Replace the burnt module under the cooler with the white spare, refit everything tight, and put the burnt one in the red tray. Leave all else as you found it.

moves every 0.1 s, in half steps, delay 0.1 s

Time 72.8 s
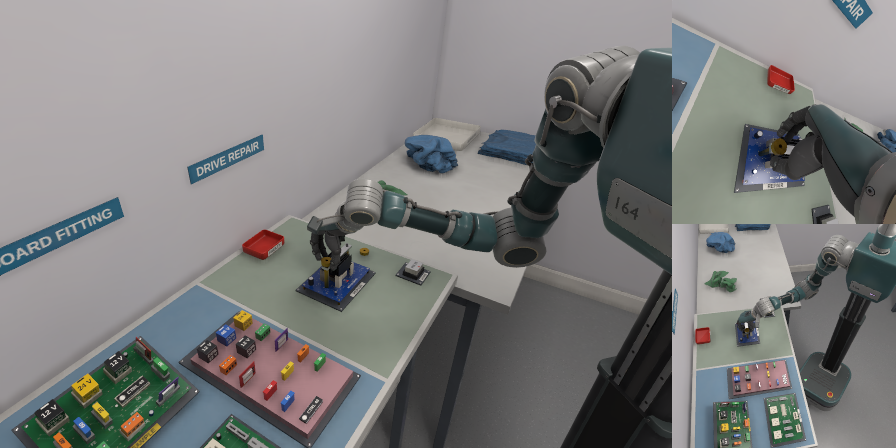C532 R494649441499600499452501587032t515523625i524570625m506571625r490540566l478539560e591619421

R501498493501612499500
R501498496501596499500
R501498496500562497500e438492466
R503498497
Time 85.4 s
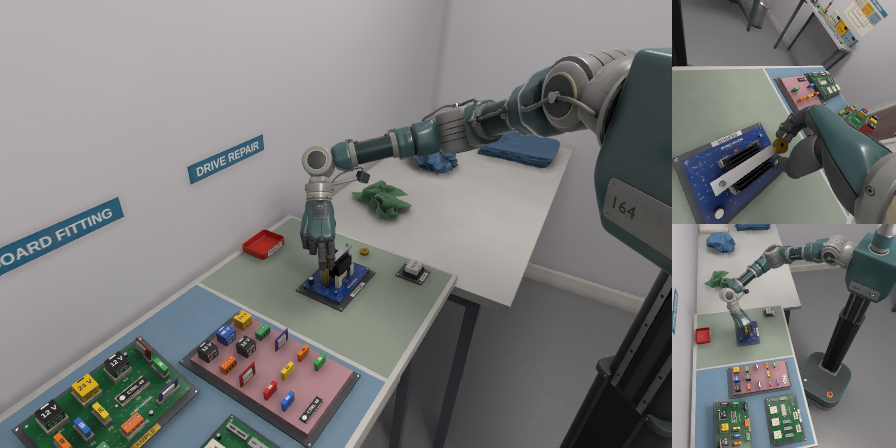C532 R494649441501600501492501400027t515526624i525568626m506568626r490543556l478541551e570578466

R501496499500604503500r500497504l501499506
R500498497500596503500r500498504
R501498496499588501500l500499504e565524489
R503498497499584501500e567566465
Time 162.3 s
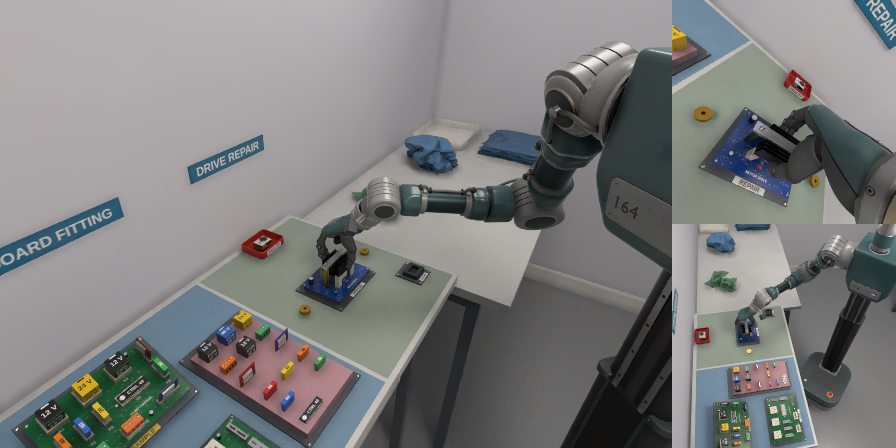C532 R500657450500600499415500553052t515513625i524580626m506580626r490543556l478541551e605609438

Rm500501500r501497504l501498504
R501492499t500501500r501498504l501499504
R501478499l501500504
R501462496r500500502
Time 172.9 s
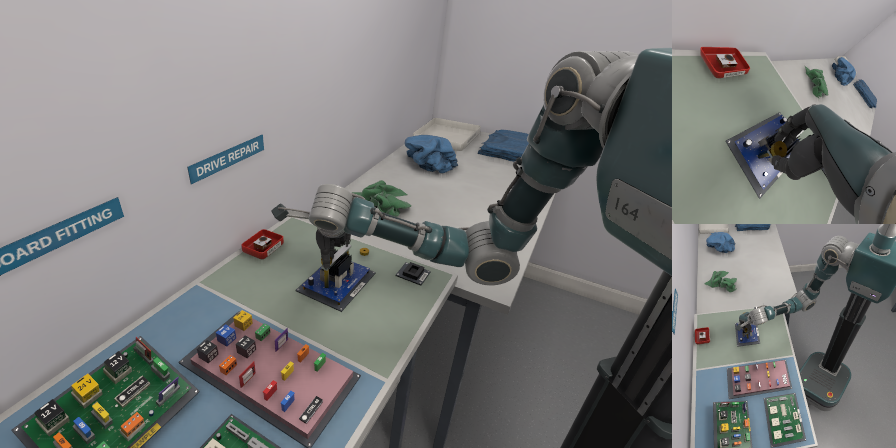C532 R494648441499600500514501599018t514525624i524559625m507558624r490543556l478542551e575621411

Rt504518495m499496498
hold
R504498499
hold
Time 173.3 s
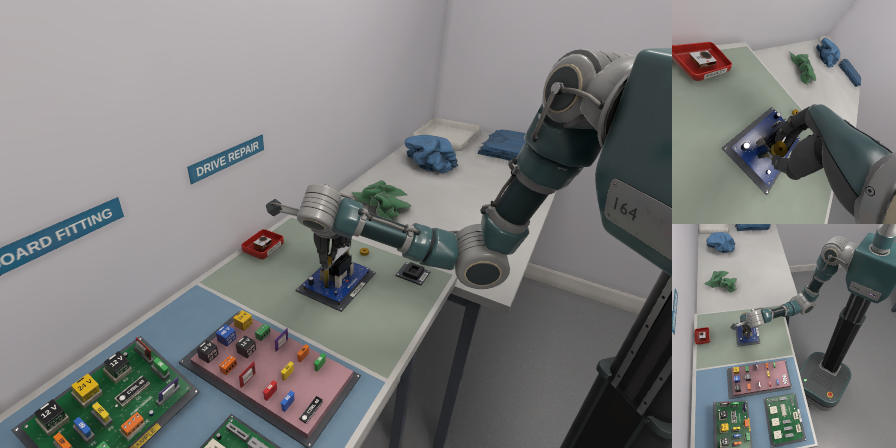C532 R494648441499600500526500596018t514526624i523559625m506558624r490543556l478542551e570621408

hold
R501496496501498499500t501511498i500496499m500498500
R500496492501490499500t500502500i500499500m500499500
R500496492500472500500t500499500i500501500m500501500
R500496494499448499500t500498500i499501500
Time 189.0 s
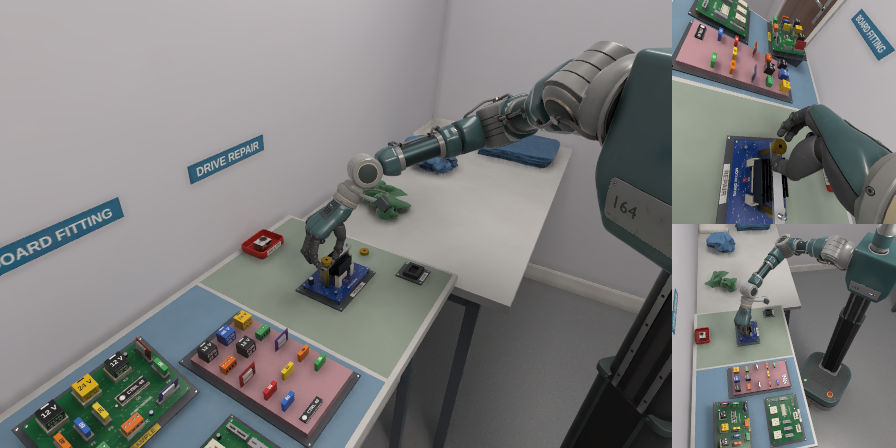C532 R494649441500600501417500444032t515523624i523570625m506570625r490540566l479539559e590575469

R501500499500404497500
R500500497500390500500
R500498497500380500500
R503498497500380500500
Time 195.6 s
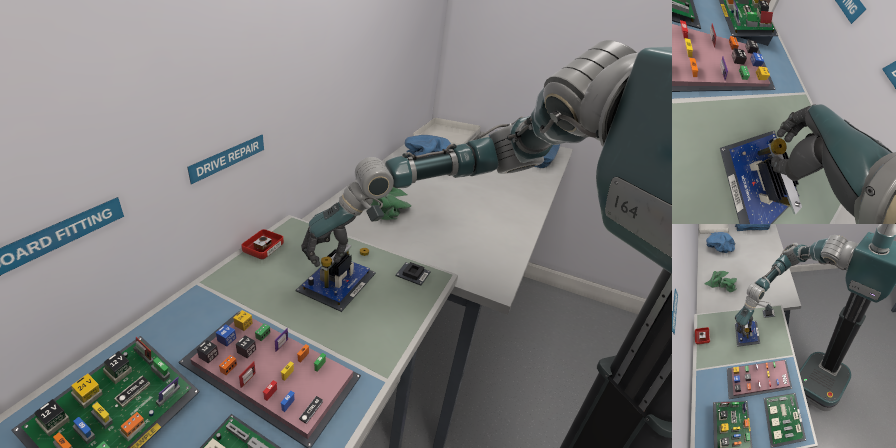C532 R495649441500600501403500477031t514523624i524570625m506570625r490539563l479539558e597585463

R499498499500418500500r500501502l500500501e445468518
R499498499500416500500
R501500499499408499500
R501500499499394499500
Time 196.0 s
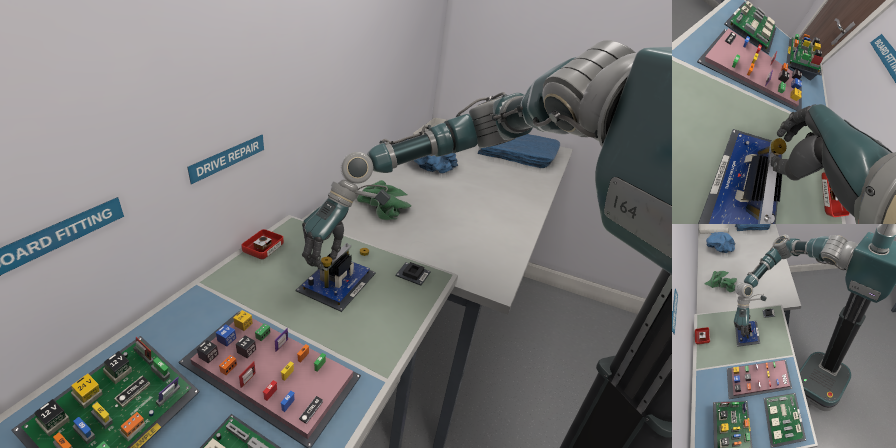C532 R494649441500600501431501427032t515523624i524570625m507570625r490540565l479539560e586576469

R501498499499382499500
R501498499500378500500
R503498497500384500500
R504498496501396499500
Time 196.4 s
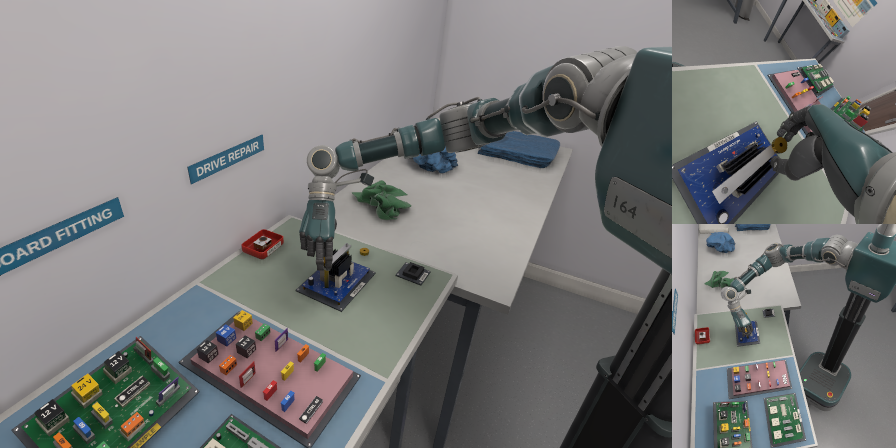C532 R494649441499600500503500400032t515523624i524570625m507570625r490540566l479539560e568578465

R504498499501424499500
R504498499501460499500
R506500500
hold
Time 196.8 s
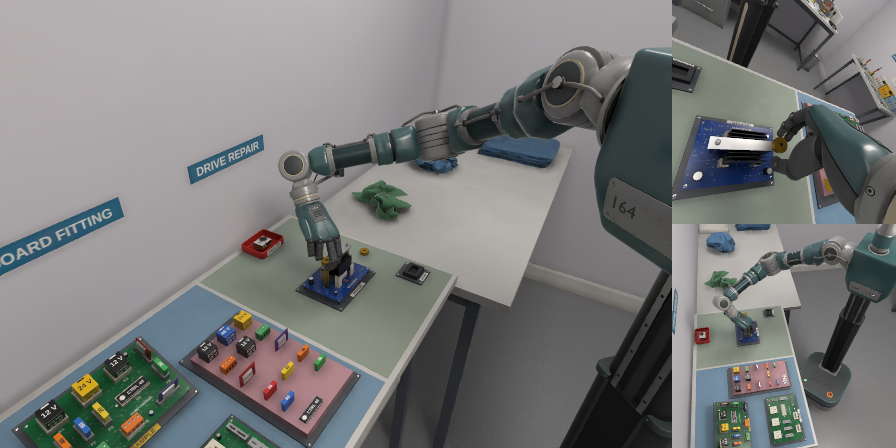C532 R494649441499600500555500416032t515523624i524570625m507570625r490540566l479539560e556581459

hold
hold
hold
Rt500505500i500496500m500495500
hold
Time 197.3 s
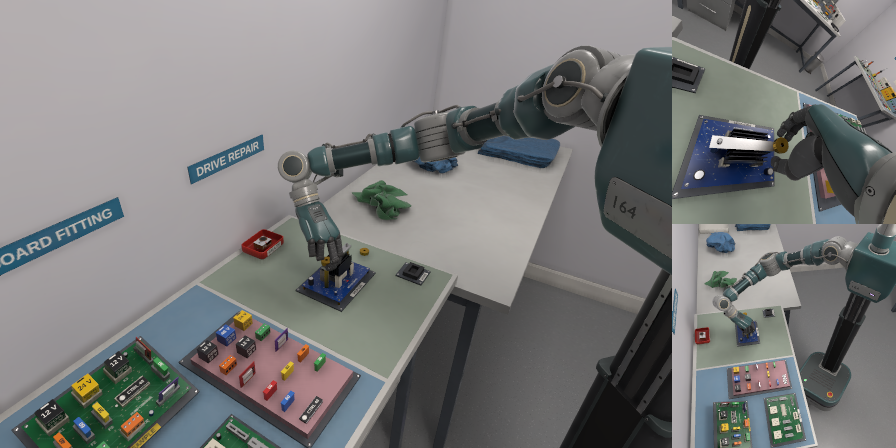C532 R494649441500600500555500417032t515523624i524570625m507570625r490540566l479539560e556581459

Rt500505500i500496500m500495500
Rt500504500i500501500m499500500
Rt500504500m500501500
Rt500504500m500501500
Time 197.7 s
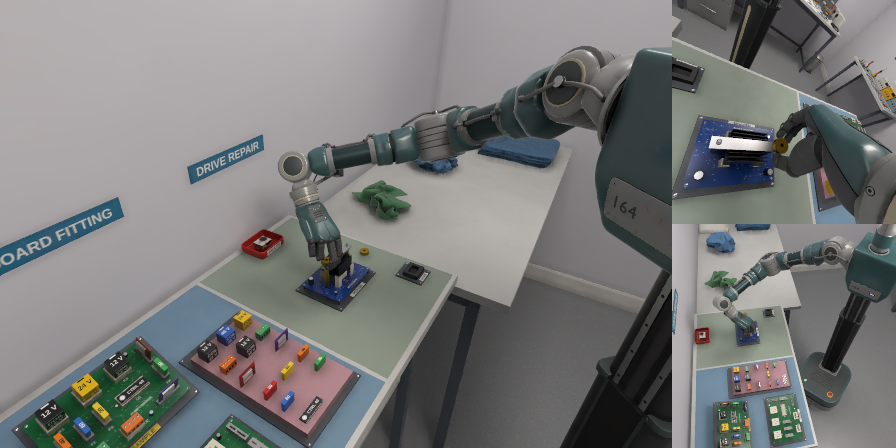C532 R494649441500600500555500417022t515529624i524567625m506566625r490540566l479539560e556581459

Rt500499500m500499500
Rt501505499i499497500m500496499r500500499l500500499
Rt501509497i499495499m500494498r500500497l501500497
Rt501508497m500496498
R504498499500514500500t501509497m500495498r500500497l501501497
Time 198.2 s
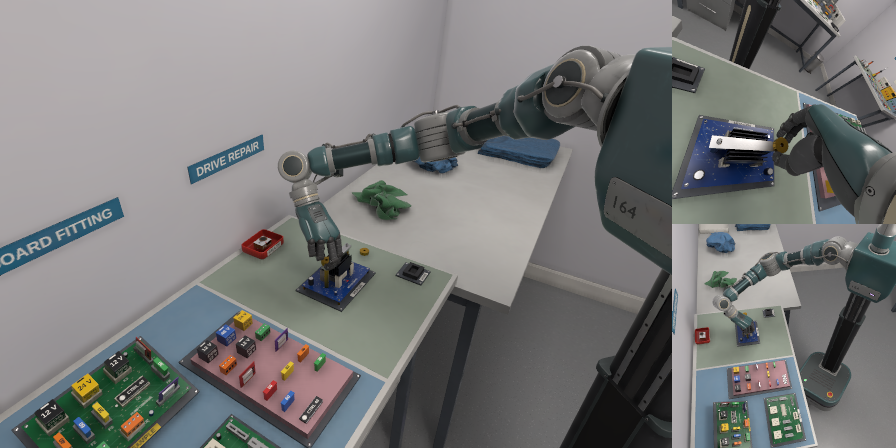C532 R494649441500600500555500417020t515531624i523567625m507566625r490540564l479539558e556581459

R504496499500536500500t501510497i500495499r500500497
R504496499500564500500t501511497m499494498l500500498
R504496499500592500500t501512497r500500497l500500498
R504496499501610501500t502513496i499495499l500500498
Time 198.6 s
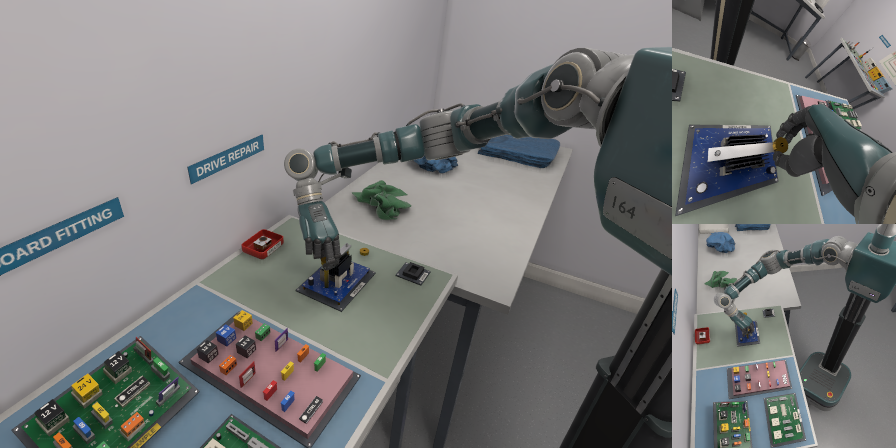C532 R494649441500600500534500406019t515532624i524567625m506566625r490540561l479540555e560580461

R504496499501616501500t502514495i499494498r500501497l500501498
R503496497500612503500t503516495i499492498m500493498l500501498
R500496497500600503500l500501498
R500496497500590503500t503516495i498492498r499501499
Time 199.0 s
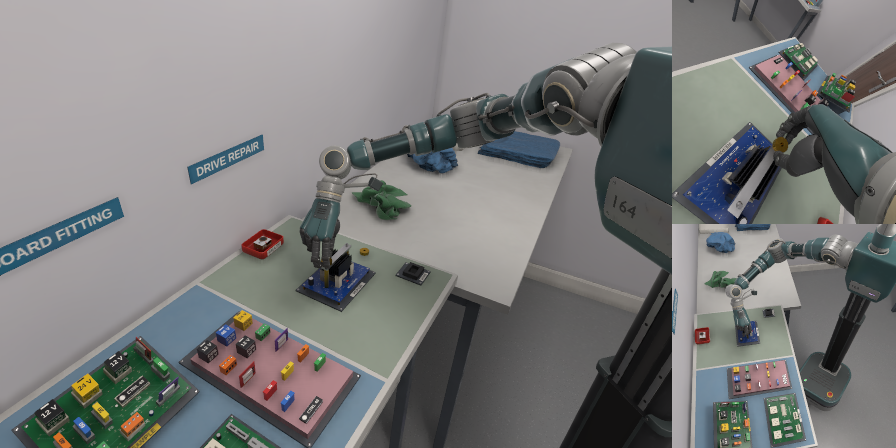C532 R495649441501600501458501409018t514533624i524567625m506565625r490541558l479541552e579575468

R501496496500584503500l500501499e555496505
R500496494500584503500e564544479
R500496494500584503500r500501499e564580457
R500496497501590501500e557600435
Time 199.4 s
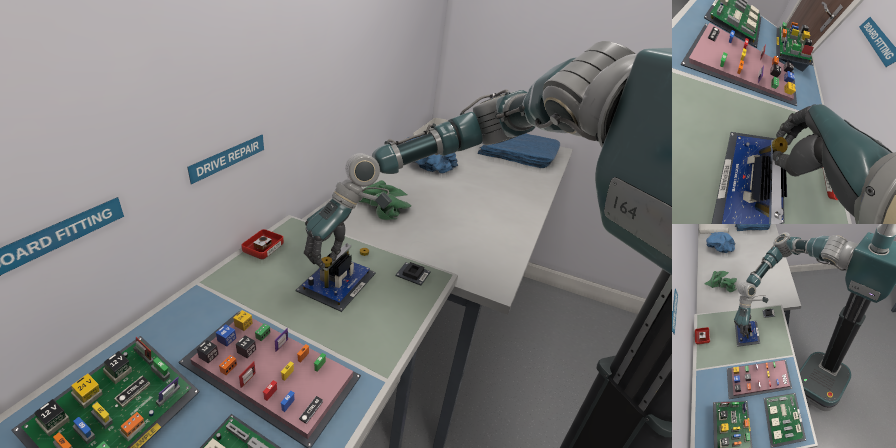C532 R495649441501600500414501450018t515532624i524566625m506564625r490542557l478542551e591576469

R500496497501596501500
R499498499501604501500
R499498499501612501500
R497498497501620501500
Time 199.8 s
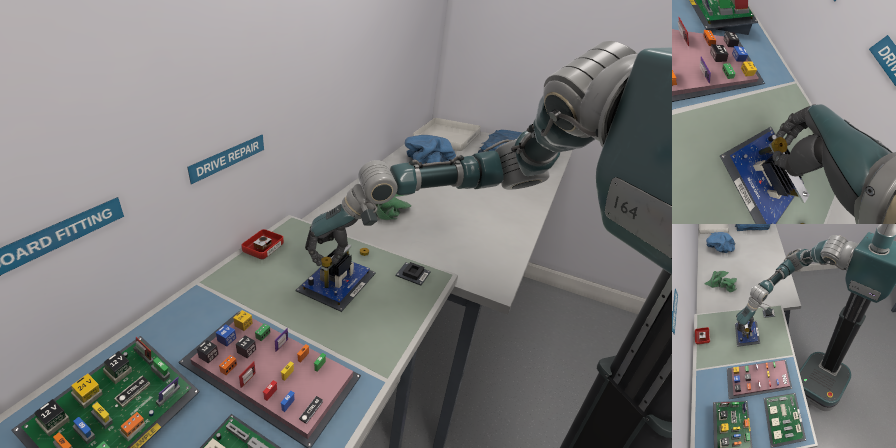C532 R495649441500600500401500513017t515532624i524566625m506563625r490542556l478542551e601598453

R497498497501624499500
R496498499501624499500
R497498500501624499500t501518494m500496499r500501500e397550388
R499498499503622500500
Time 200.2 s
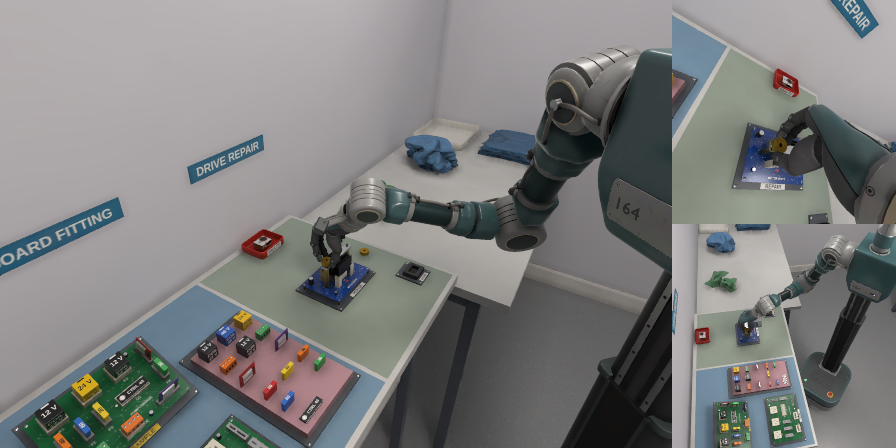C532 R495649440500600499444500583018t515531624i523565625m506562624r490542556l478542551e591617426

R499498499501612499500
R500496497501592499500
R501496499501554499500
R501496499501522499500t506519494
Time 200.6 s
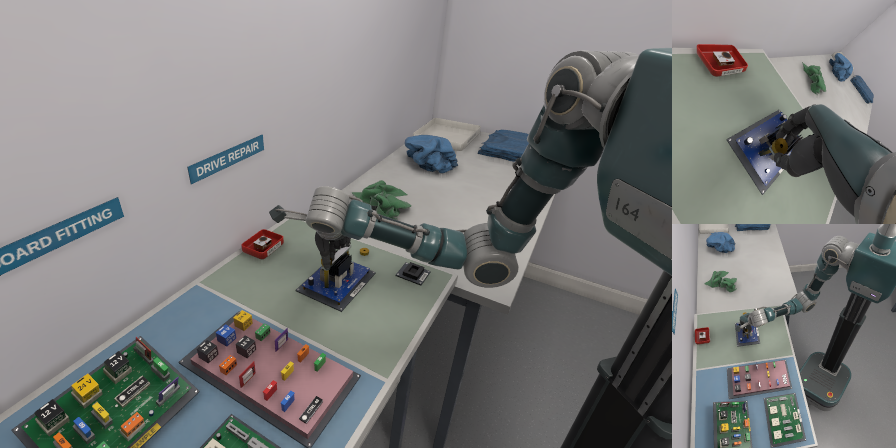C532 R494649440499600500517500599017t512531624i523564625m506563625r490543556l478542551e572621408

hold
hold
R501498501500496497500t503513496i500496499m500497499
R501498501500490497500t500504499i500499500m500499500
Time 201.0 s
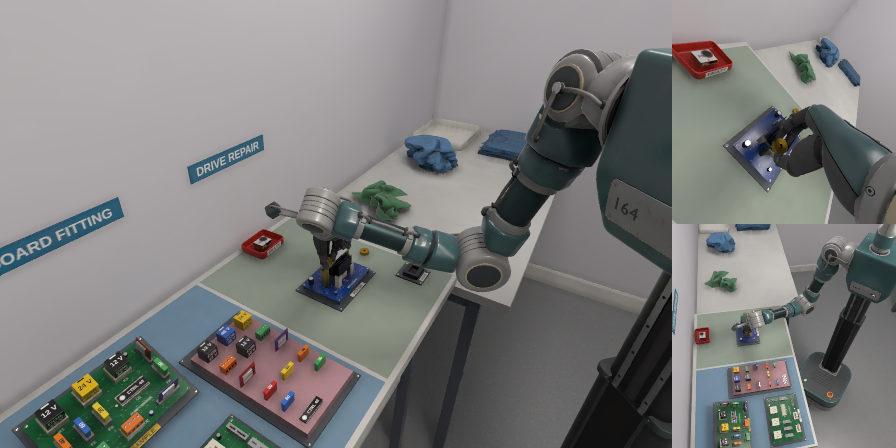C532 R494649440499600501526500596018t513531624i523564625m506562625r490543556l478542551e569621406

R501496501500472497500t499500500i500501500m500501500e521500527
R500498500499450499500t499500500i500502500m500502500
R503498500499418499500t500500499i500503500m500503500
R504500499499392499500t500500499i500503500m500503500e597484587
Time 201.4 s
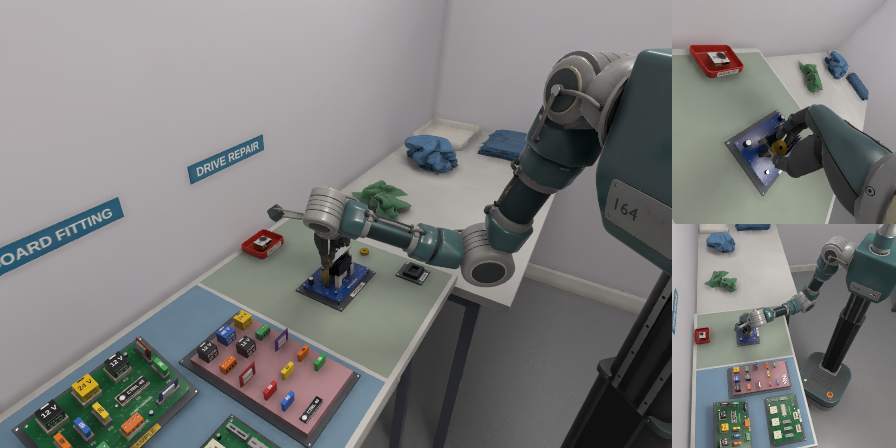C532 R494649441500600501509499600022t513527625i523565625m506563625r490543556l478542551e574621410

R506498497500378497500t500497499i500505500m500506500r500499502l500499501
R503498497500374497500i500503500r500497503l500498504e593446619
R500500494499374499500t501498500r500497504l501497504
R500500494499376499500m501501500r500499506l501499505
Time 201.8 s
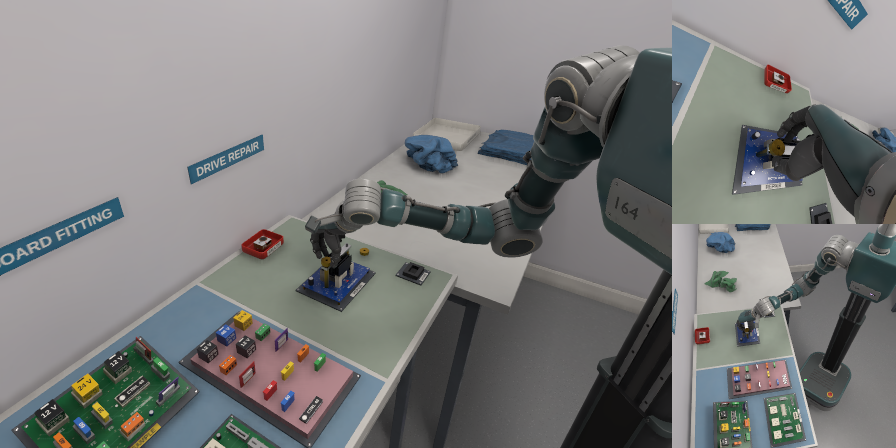C532 R495648442500600501436499577031t513523624i523570625m506569625r490542558l478541552e593616430

R500500494499380499500t501500500r500500505
R500500494499384499500l500501503
R501500496499396499500r500500502l500500502
R501500496499406499500r500500502
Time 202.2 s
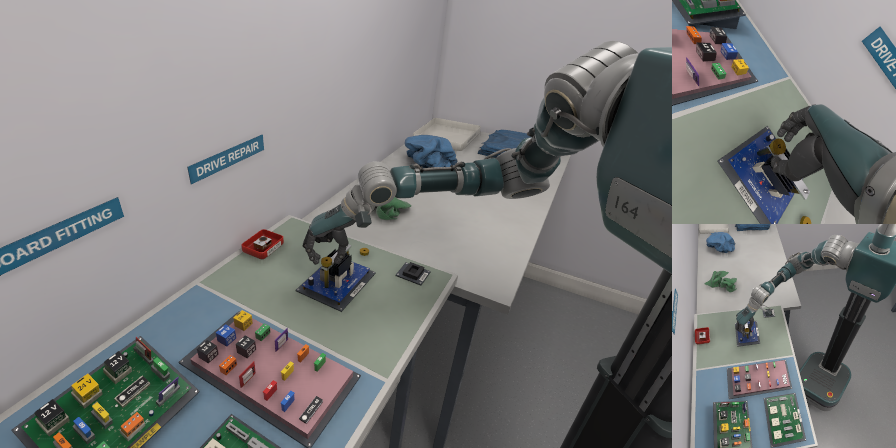C532 R495649441500600501400500503032t514523624i523570625m506570625r490540564l478540558e600595455

R500500497499414499500e444408560
R500500500499416499500l501500501
R501500499499416499500
R501498499499412499500
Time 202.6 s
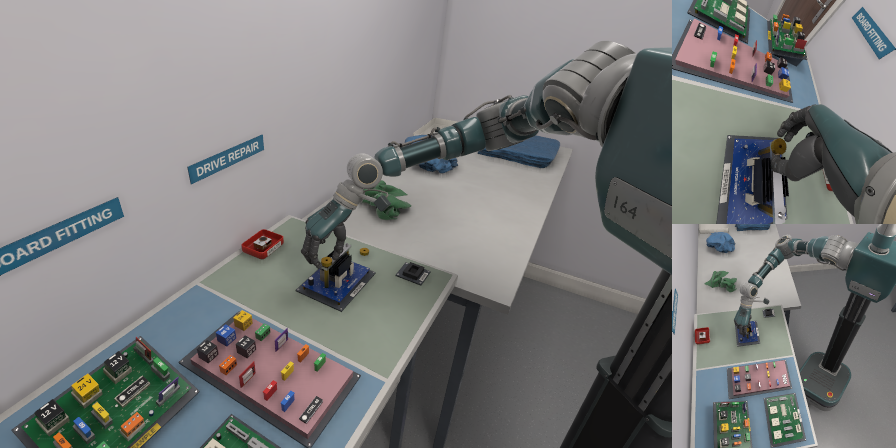C532 R495649441501600501417501444032t514523624i523570625m507570625r490540566l479539559e590576469

R501498499499400499500
R501498499499386499500
R500498497499380499500
R503498497499380499500
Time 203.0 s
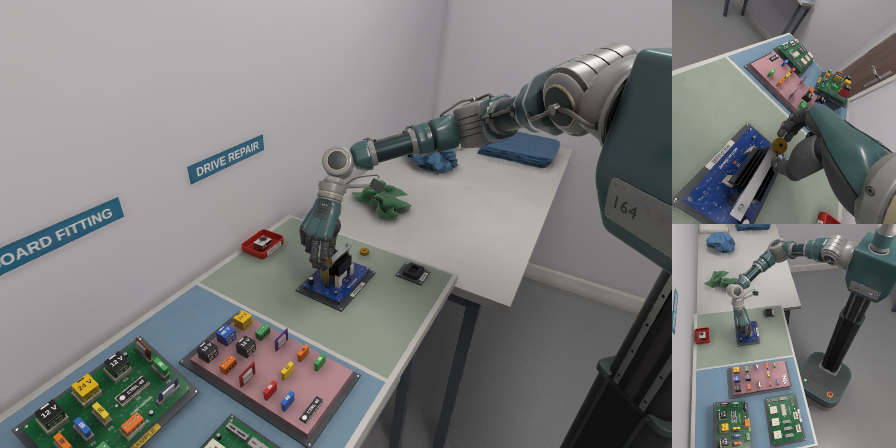C532 R495649441500600501472501404032t514523624i523570625m507570625r490540566l479539560e575577467

R503498497500390500500
R504498499501406499500
R504498499501442499500
R504500499501476499500
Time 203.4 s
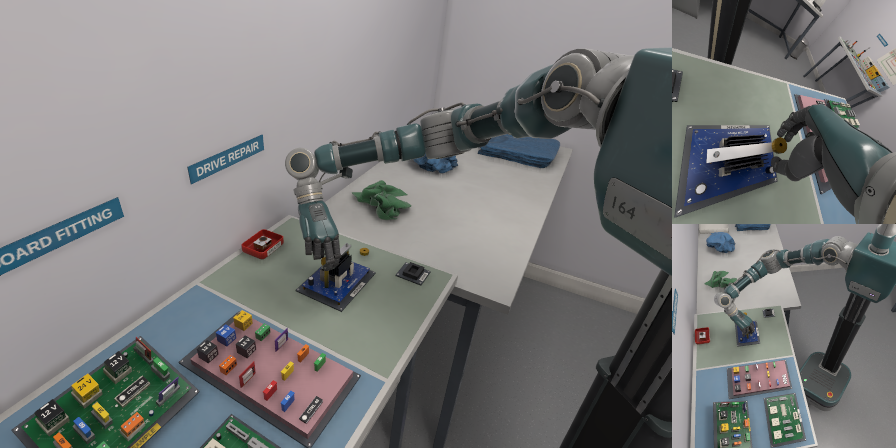C532 R494649441499600500546500411032t514523624i523570625m507570625r490540566l479539560e558580460

hold
hold
R503498497
hold
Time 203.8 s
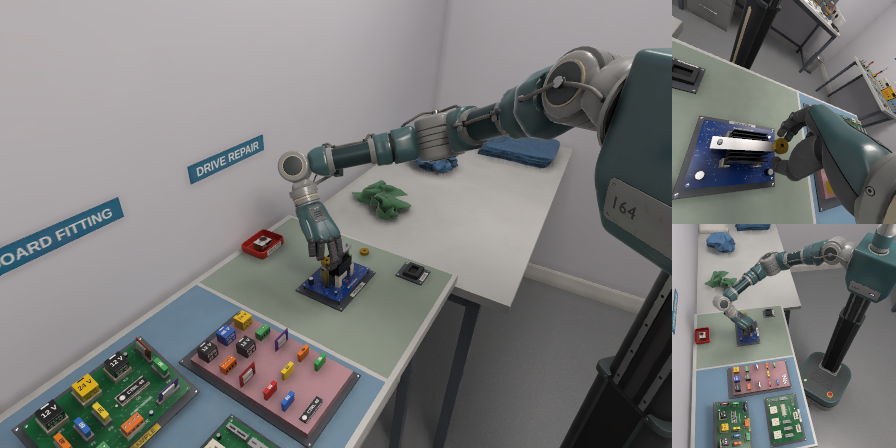C532 R494649441500600500555500417032t514523624i523570625m507570625r490540566l479539560e555581459

Rt501502500i500499500m500498500
Rt501504500i500497500m500496500
Rm500496500
Rt500503500i500497500m500496500
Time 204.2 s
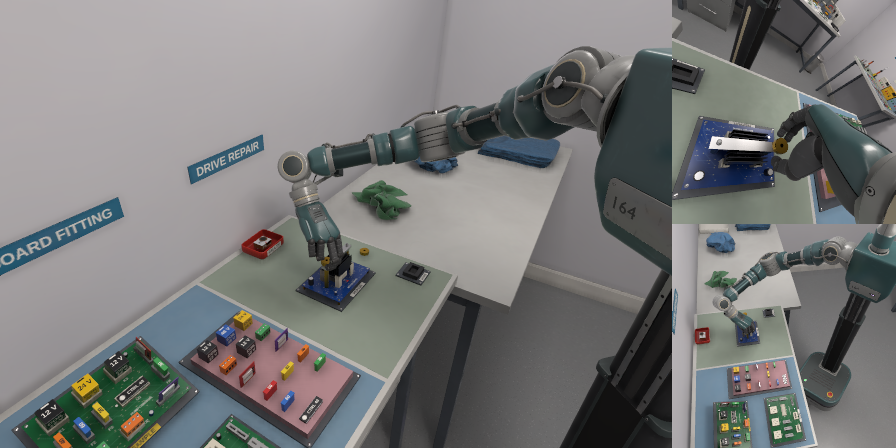C532 R494649441500600500555500417029t515525624i523569625m507568625r490540566l479539560e556581459

Rt500503500i500497500m500495500
Rm500501500
Rt500503501i500497501m500501500
Rt500503501i500502501
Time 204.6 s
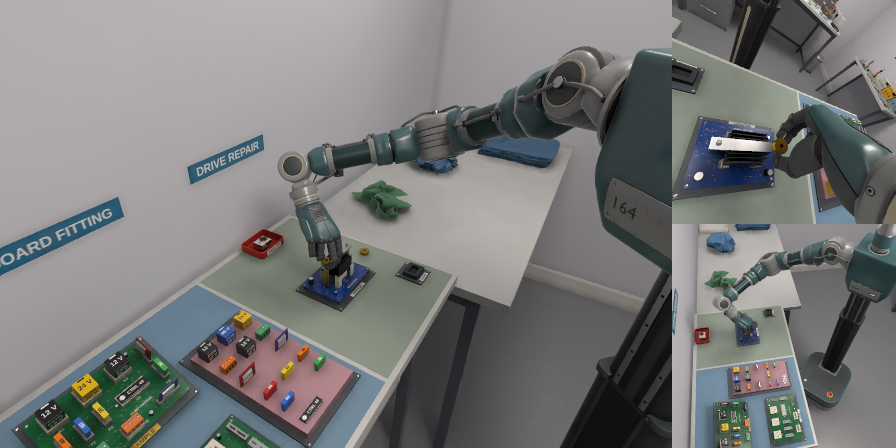C532 R494649441500600500555500417022t515528624i524566625m507565626r490540566l479539560e556581459

Rt500504500i500502500
Rt500502499i500497499m500499499
Rt500508498i500493499m500495499r500500499l500500499
Rt501514495i499490498m499492497r500500497l500500497
R504498499500504500500t501516495m499492497
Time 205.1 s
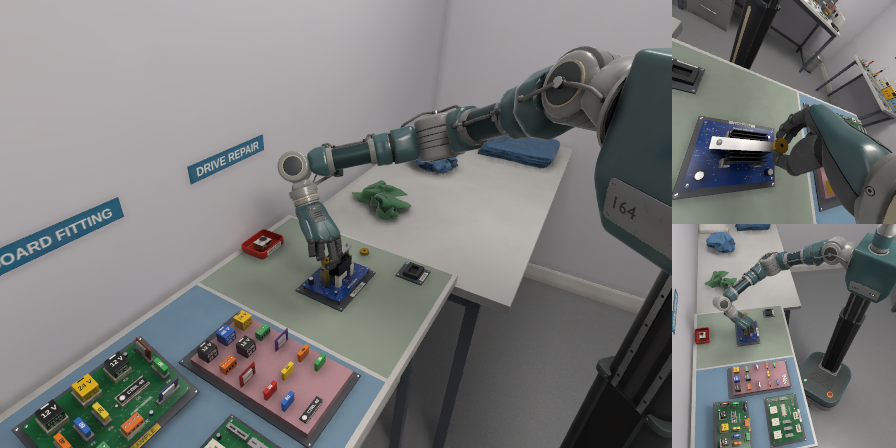C532 R494649441500600500555500417019t515531624i524565626m507566625r490540565l479539559e556581459

R503498500500524500500t501513496i499493498m500494498r500500497l501500497
R501498499500548500500r500500497
R504498499500582503500r500500497l501501498
R503498497500606503500r500500497l500500498
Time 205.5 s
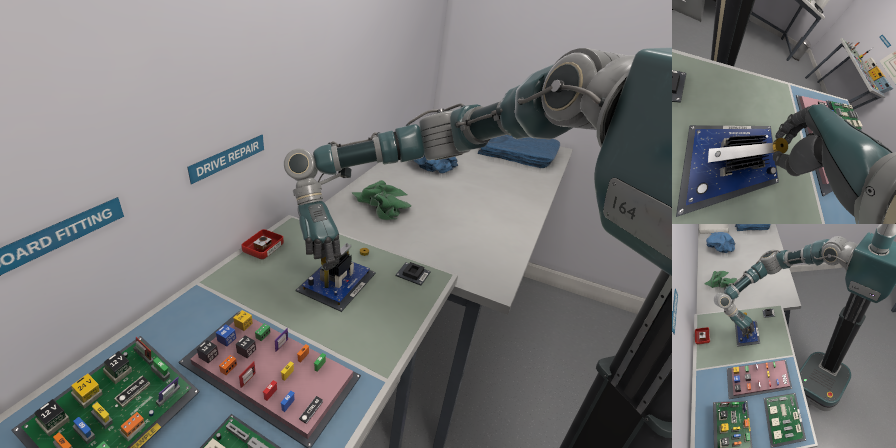C532 R494649441501600500535500406018t515532624i524565626m507565625r490540561l479539555e559580460

R501498499500618503500
R501498499500616500500t502515495i498492497m499493497r500501497l500500498
R501496499500608503500t502512496i498493498m499494498l500501498
R499498499500598503500
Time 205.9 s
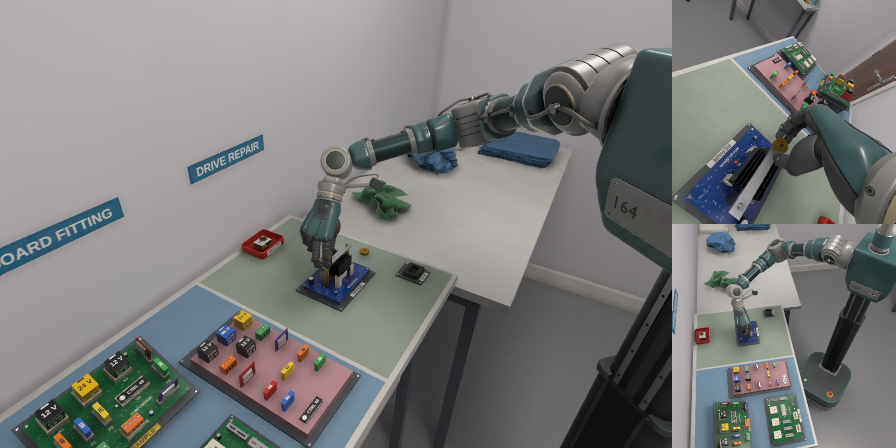C532 R495649441501600500456501410018t515532624i524565625m506565625r491541558l479540553e577576468

R499496499500592503500m500495498r499501499l500501499e566508499
R500496497500588503500r499501499l500501499e568550475
R500498497500586503500t501514496i499492498e565574458
R499498499500588500500r500501499l500501499
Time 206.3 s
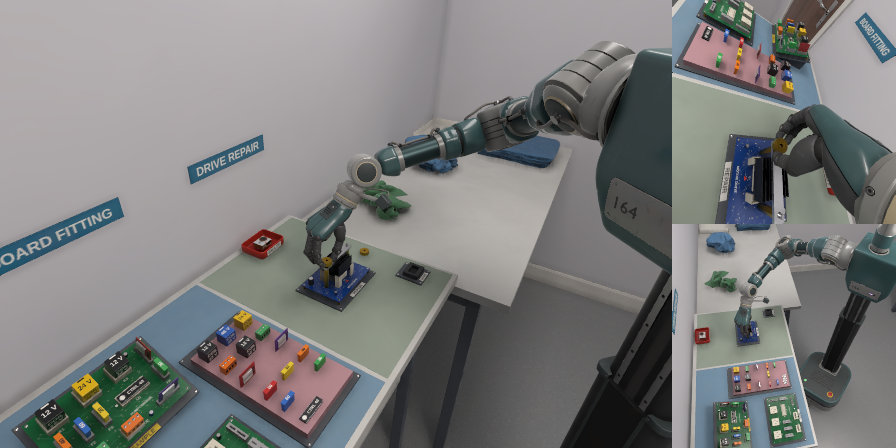C532 R495649441500600500411500454018t516531624i524564625m506564625r490542557l478541551e592577468

R499498499500594500500t501515496m500495498e539598425
R500498500501602501500t501517495i498491498m500494498r500501499
R500498500503610500500t501519494i498491497
R500498500503618500500
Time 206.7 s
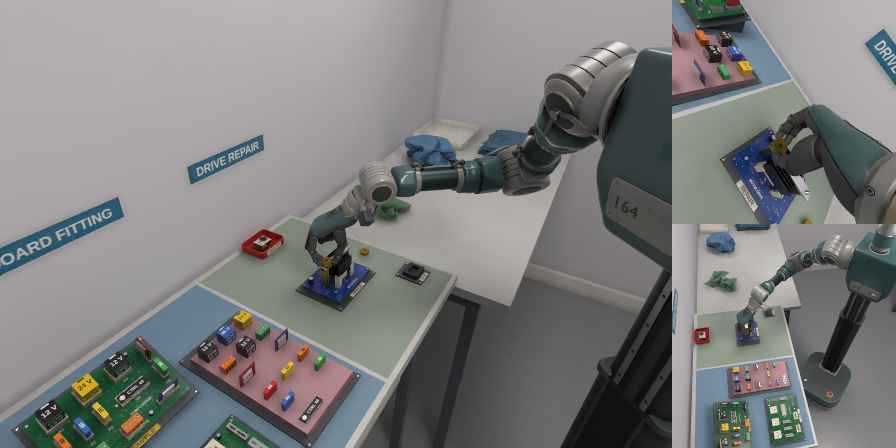C532 R495649440500600499402500519018t516531624i524564626m506564625r490543556l478542551e601597453

R500498500503624500500i498490497
R500498500503624500500
R500498500501624499500e402554386
R500498500501622499500
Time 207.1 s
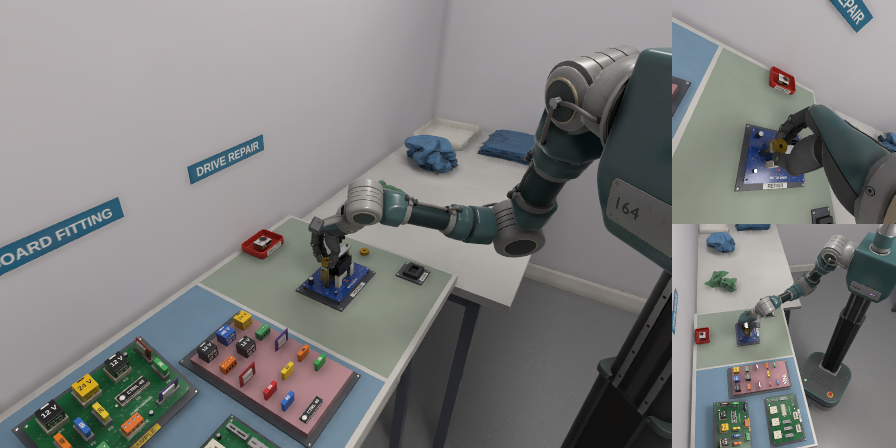C532 R494649440499600499450500586017t515531624i524563625m506564625r490543556l478542551e592617426

R501498499501612499500
R501498499503598497500
R504498499503562497500e435496466
R504498499501526499500
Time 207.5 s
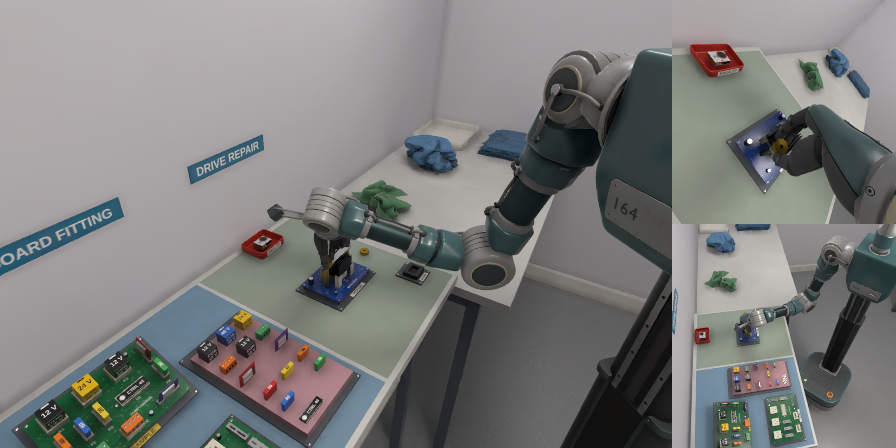C532 R494649440499600500522500598017t514531624i524563625m506564625r490543556l478542551e572622407

Rt504517495i498493498m500495498
Rt504518494i498492497m500494497
Rt503516495i499493498m500495498
R503498500500496497500t500506498i500497499m500498499
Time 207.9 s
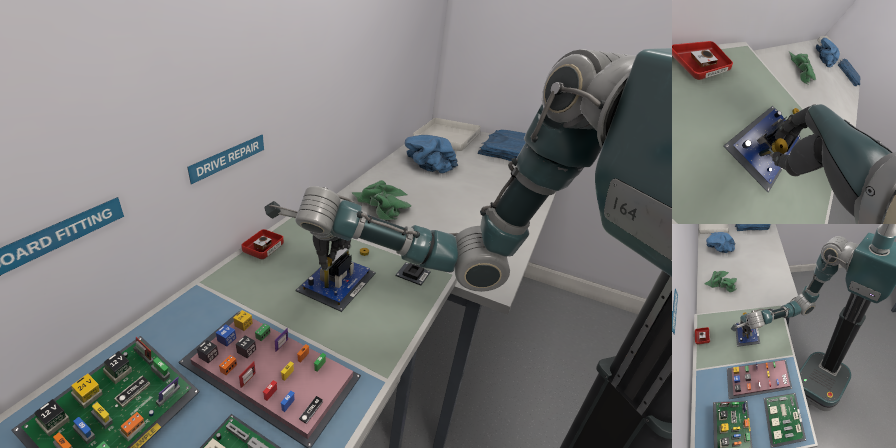C532 R494649440499600500527500596018t515531624i524564625m506563625r490543556l478542551e569621406

R503498500500492497500t499500500i501500500m500501500
R503498500499474499500t499499500i500501500m500502500
R503498500499450499500t499499500i500502500m500503500
R503500500500420500500t499499500i499503500m500503501
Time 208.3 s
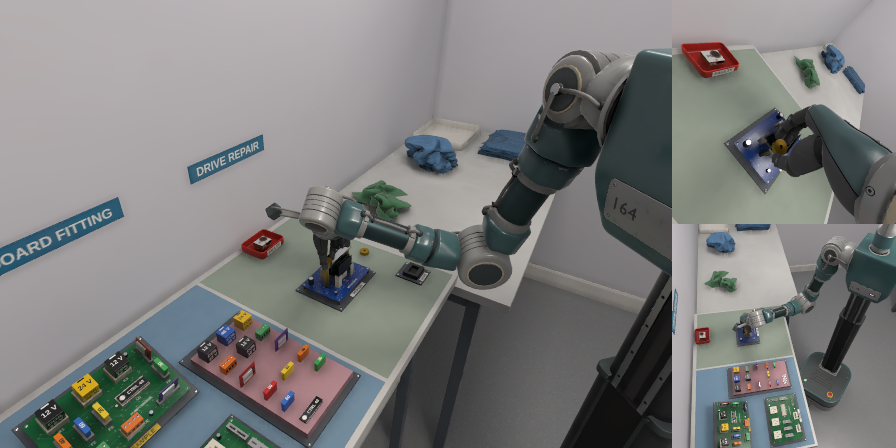C532 R494648440500600500515500599022t515528625i525564625m506565625r490543556l478542551e571621407

R503500500500394500500t499496499i500505500m500505500r500500501l500500501e597486587
R503500500499380499500t500495499i500505500m500504500r500500503l500498504
R503500500499376499500i500503500m500502500r500497505l500499503e595448619
R501500496500374500500t501499500r500498506l500499504
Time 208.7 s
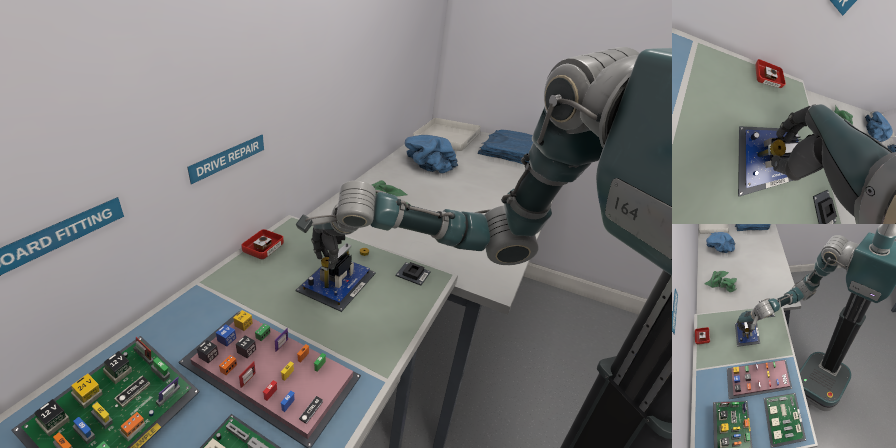C532 R494649441500600500446500584032t514523624i524570625m506570625r490542558l478541553e588619422

R500498494500374500500r500499503
R501498496499378499500r500500502l501498504
R501498496497384500500r500500502
R500498497497394500500l501499503
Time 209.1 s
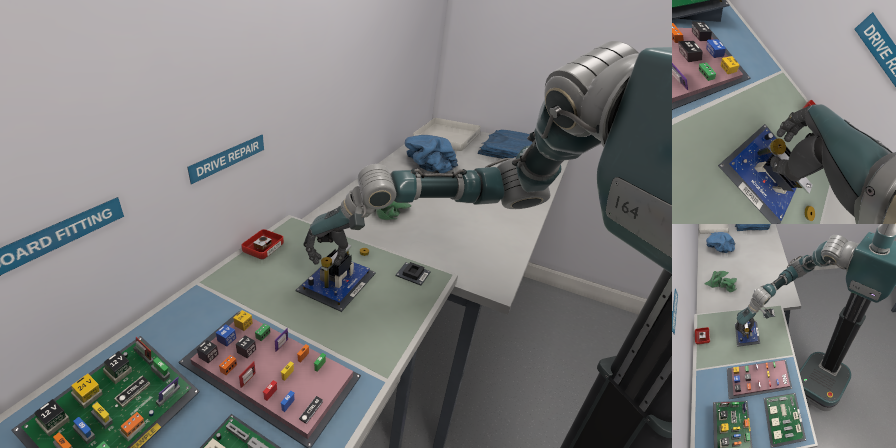C532 R495649441501600501401501515032t515523624i524570626m506570625r490540563l478539557e600602448

R500500497499406501500r500500502
R500500497499414501500r500500502e449408562
R500500497499416499500e446446534
R500498500499414499500r500500501
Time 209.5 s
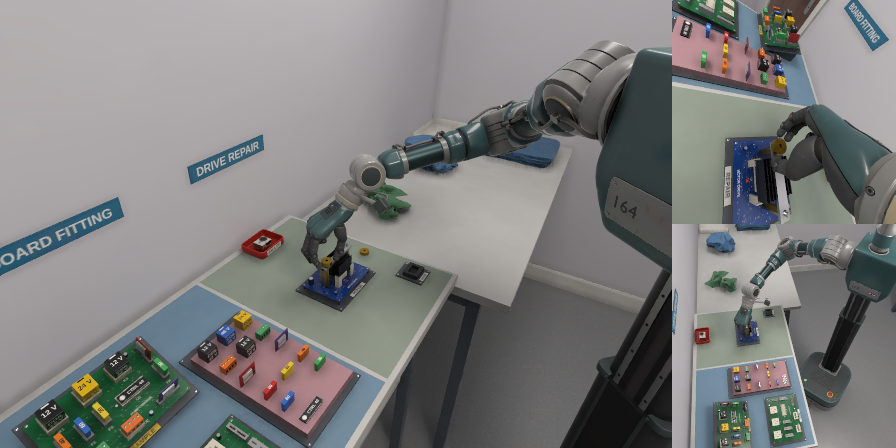C532 R495649441500600501412501452032t515523624i524570626m506570625r490540565l479539559e594579467

R500498500499410499500
R501498499500398500500
R501498496500386500500
R501498499499380499500
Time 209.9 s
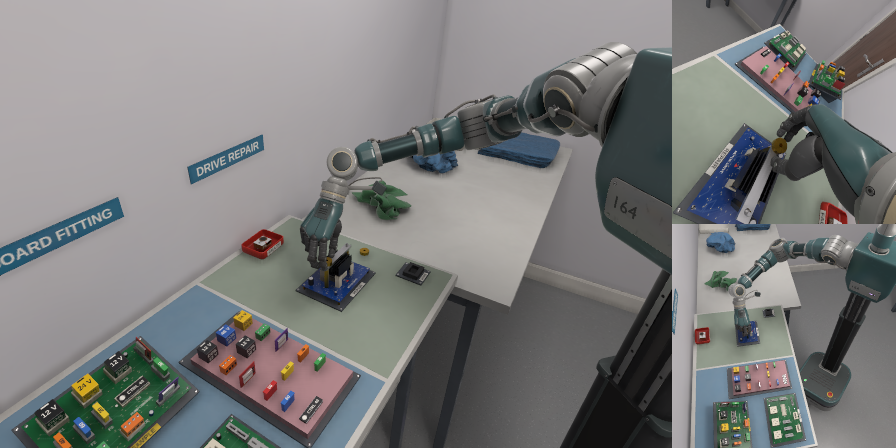C532 R494649441500600501462501408032t515523624i524570626m506570625r490540566l479539560e581577468

R501500499499380499500
R503498497499390499500
R504498496501406499500
R504498499501442499500
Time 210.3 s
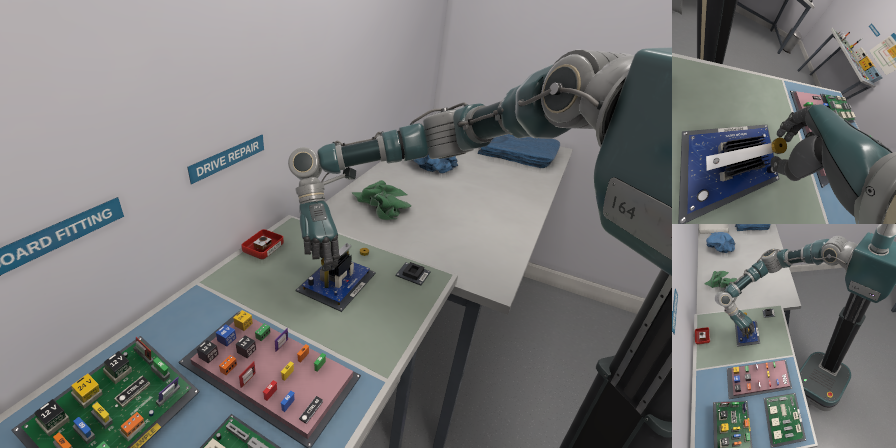C532 R494649441500600499540500408032t515523624i524570626m506570625r490540566l479539560e561580462

hold
hold
hold
hold
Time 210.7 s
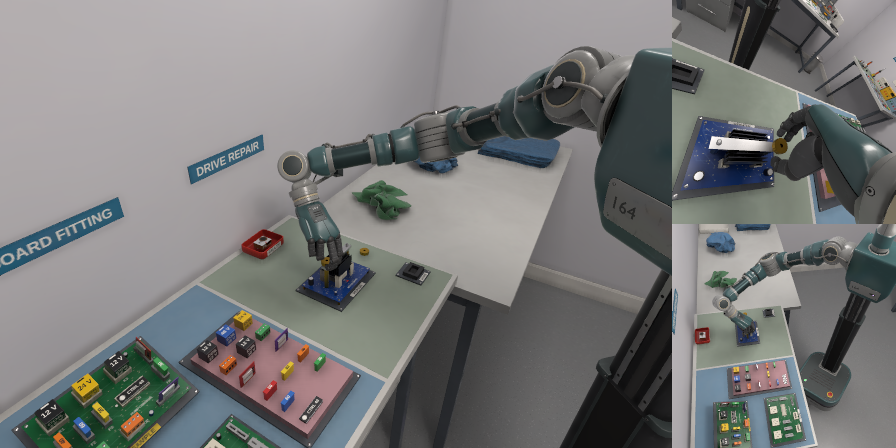C532 R494649441500600500555500416032t515523624i524570626m506570625r490540566l479539560e555581459

hold
Rt500502500i500497500m500498500
R504498499t500505500i500494500m500495500
hold
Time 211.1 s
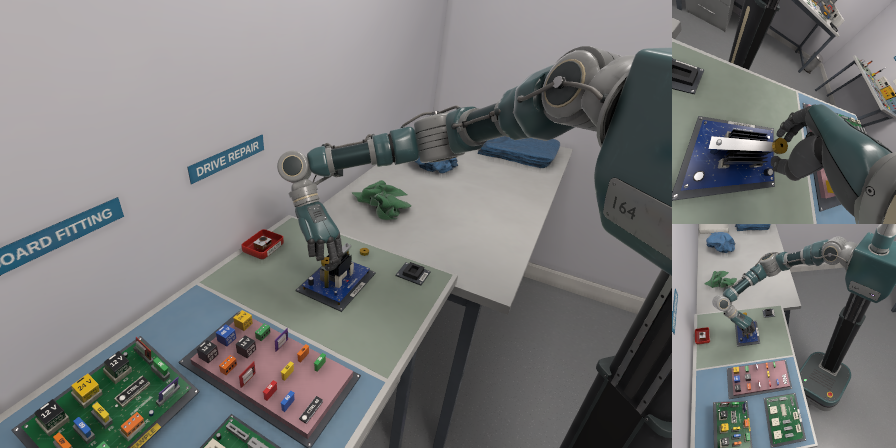C532 R494649441500600500555500416029t515524624i524569626m506569625r490540566l479539560e555581459

Rt500504500i500494500m500495500
Rt500504500i499499500m499500500
Rm500501500
Rt499500500i499497499m500498499
Rt500507498i499491498m500494498r500500499l500500499
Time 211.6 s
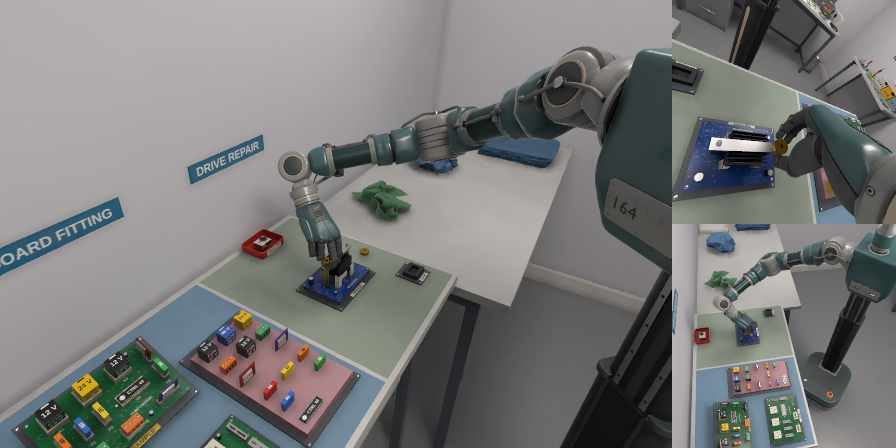C532 R494649441500600500555500416022t515529624i524566626m506567626r490540566l479539560e556581459

Rt501515496i499488497m500490497r500500497l501500497
Rt502520493i498487496m500489496
R501498499500504500500r500500497l501501497
R501500499501522501500t502520493i498488496m499489496r500500497l501500497
R501502499501548501500i498487496l500500498
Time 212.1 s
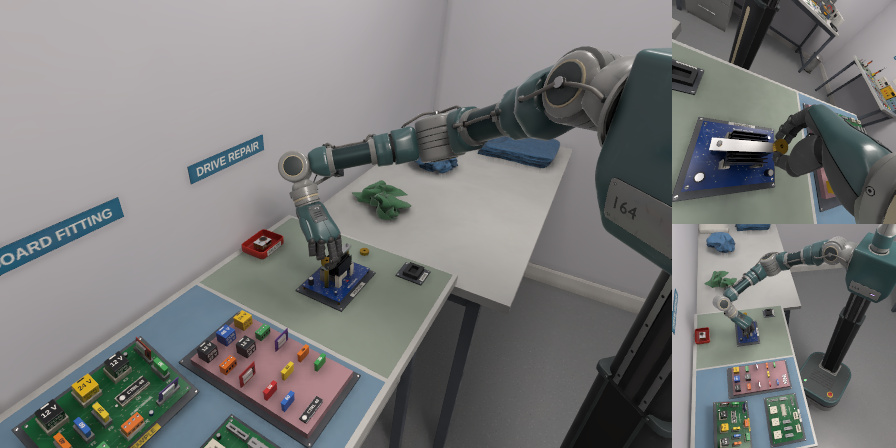C532 R494649441501600500554500416018t515531624i524563626m507565625r490540563l479539556e556581459

R503502500500582503500r500500497l500500498
R501500499500608503500
R500500500500620503500r500501497l500501498
R500500500500622503500
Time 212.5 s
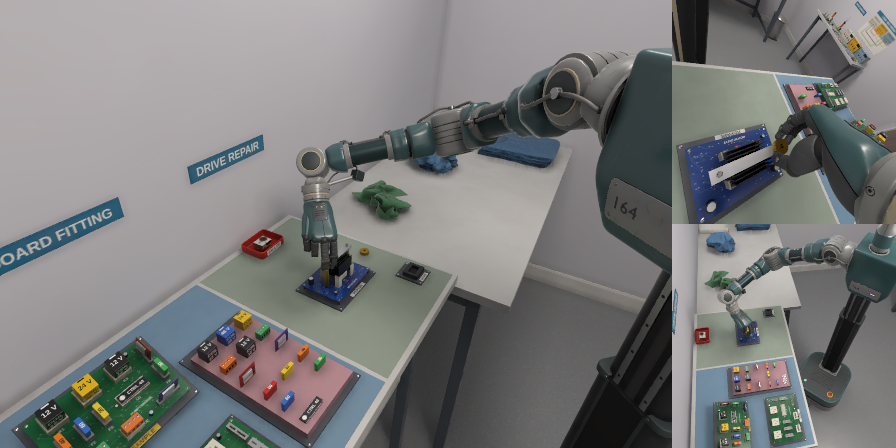C532 R495649441500600500506500400017t515531624i525563626m506564625r490540559l479539554e567579464

R500500500500612503500
R500500500500602503500r500501499l500501499
R499500499500592503500e566512496
R499498499500590503500e569556471
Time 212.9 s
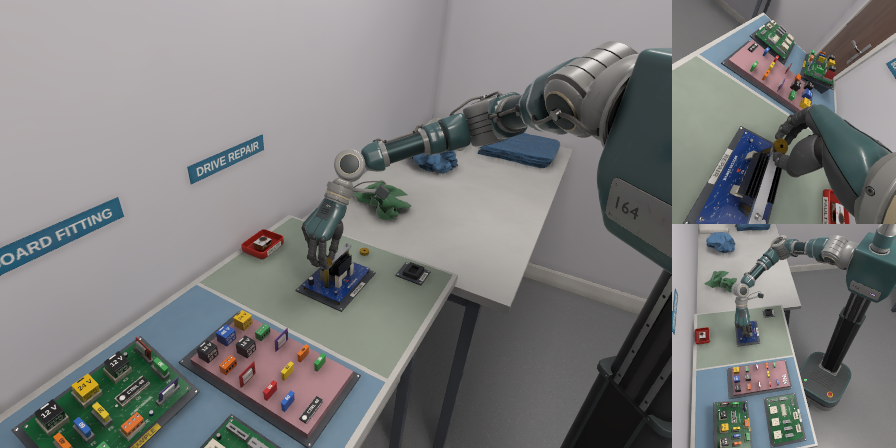C532 R495649441500600500434500425017t515531624i525563626m506563625r490541557l479541552e585575469

R500500500501590501500r499501499l500501499e565580452
R500500500501592501500
R500500500501596501500e540604415
R500500500501604501500t504517495i498489497m500493497r500501499
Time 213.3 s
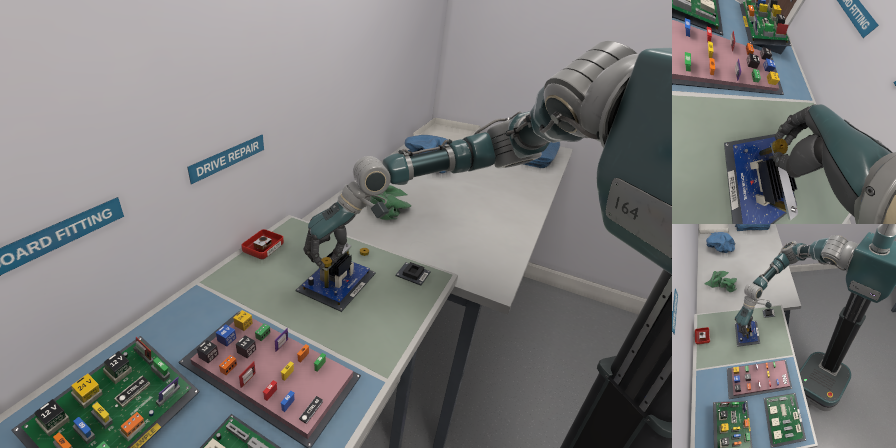C532 R495649440500600500402500478017t514531624i525563626m506563625r490542556l478542551e598588461

R501500501500612500500t504519494i497488496m500492497
R501500501501620501500t504520494r500501500
R501500501503622500500t503517494i497489496m500493497
R501500501503624500500t503518494
